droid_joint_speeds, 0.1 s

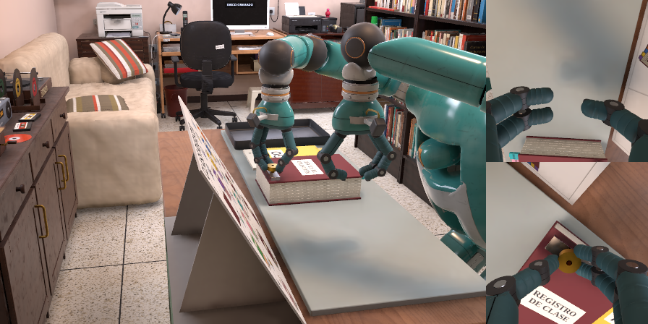R joints 134 34 -83 65 107 -94 114, 577 8 96, 0 -1 -100, 58 -82 1, 15, tips 0 -16 144, 12 15 145, -12 16 146. L joints 129 78 -75 97 -70 103 45, 509 248 147, -1 0 -100, 100 -9 -1, 27, tips 0 23 129, 12 -21 130, -12 -21 130. Torso joints 359. Base. Camera 932 1011 488, -26 -90 -34, -96 27 0

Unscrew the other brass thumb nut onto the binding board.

[-0.12, 0.01, 0.24, 0.03, -0.18, -0.12, -2.09, 1.00, 0.000, 0.000, 0.000, 0.000, 0.000, 0.000, 0.000, 0.000, 0.000, 0.00, 0.00, 0.00, 0.00, 0.00, 0.00, 0.00, 0.78, 0.000, 0.000, 0.000, 0.000, 0.000, 0.000, 0.000, 0.000, 0.000, 0.000, 0.000, 0.000, 0.00]
